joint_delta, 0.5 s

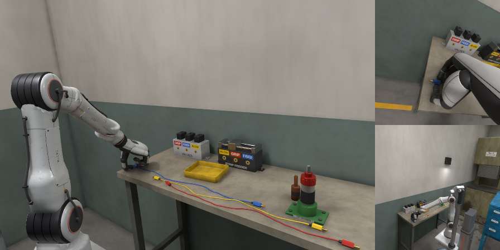R joints -30 0 124 -51 31 79, 560 239 857, 7 24 -97, 95 -31 -1, 11, tips 25 43 154, 25 89 156, 9 62 106, -14 57 94, -30 56 85. Torso joints 365. Base. Camera -213 -705 1355, 77 59 -24, 59 -80 -8

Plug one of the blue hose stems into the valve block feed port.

R501500502498499502492t500505500i500494500m500501500r500500500l500500500 B500500500
